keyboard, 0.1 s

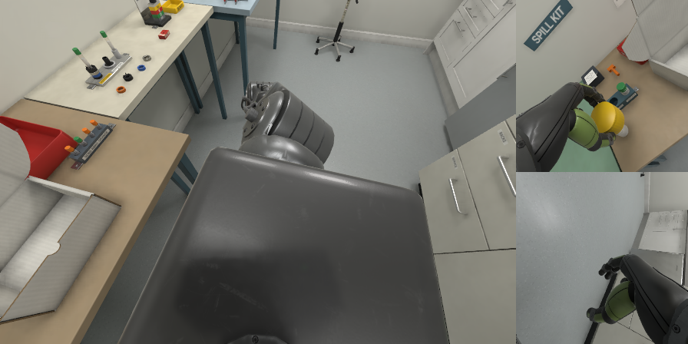R 118 820 390, 50 75 -43, 45 20 87, 66, tips 15 7 124, 23 87 126, 6 87 125, -10 40 66, -22 39 60. L -451 208 -290, -10 99 4, 91 11 -41, 50, tips 16 -14 124, 24 -79 125, 6 -78 125, -10 -43 56, -22 -42 51. Base. Head -75 62. Camera 1255, 0 88 47, 100 0 0

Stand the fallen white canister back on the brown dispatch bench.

R> d2 f10 s17 L> x15
